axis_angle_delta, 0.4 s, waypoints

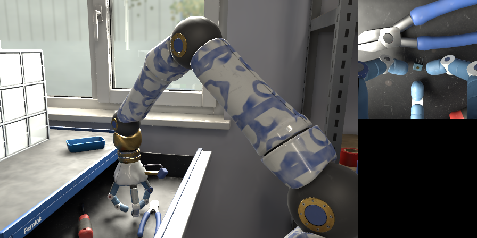R 141 -496 9, -3 4 -100, 97 25 -2, 28, tips 0 -22 133, 19 11 133, -19 11 133. Camera 472 234 440, -53 -82 -21, -84 55 1

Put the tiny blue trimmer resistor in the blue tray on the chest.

position: 0.0 0.0 -1.3; gripper: 2.8; thumb: 0.0 0.0 0.0; index: 0.0 0.0 -0.1; middle: 0.0 0.0 0.0
